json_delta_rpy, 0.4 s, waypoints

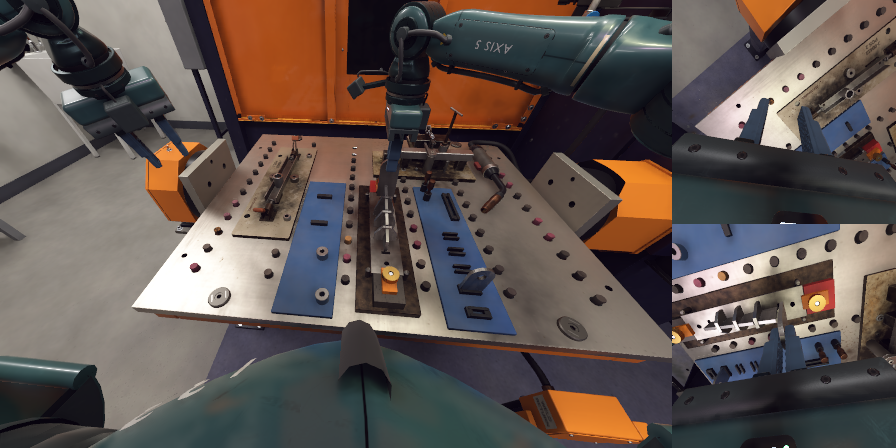R 536 -71 142, 1 0 -100, 100 -1 1, 6. L 457 341 187, 27 0 -96, 63 -76 18, 38. Base. Head 5 45. Camera 110 7 382, 70 6 -71, 9 -100 0

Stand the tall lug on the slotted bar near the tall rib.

{"right": {"position": {"x": -0.5, "y": 0.5, "z": -6.7}, "grip": 0.00}, "left": {"position": {"x": -0.1, "y": 0.2, "z": 0.0}, "rotation": {"roll": 0.0, "pitch": 0.1, "yaw": 0.0}}, "base": {"forward": -0.1, "left": 0.0, "turn_left": 0.0}, "head": {"pan": -0.1, "tilt": 0.0}}
